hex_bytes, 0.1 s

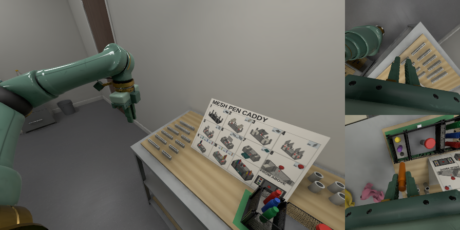R 468 292 39, 2 100 0, -72 1 69, 16. L -163 267 376, 0 100 0, 22 0 98, 13. Base. Camera 546, 0 56 83, 100 0 0

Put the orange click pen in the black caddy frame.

824804840800800800FF6800800800800800800E21800800800
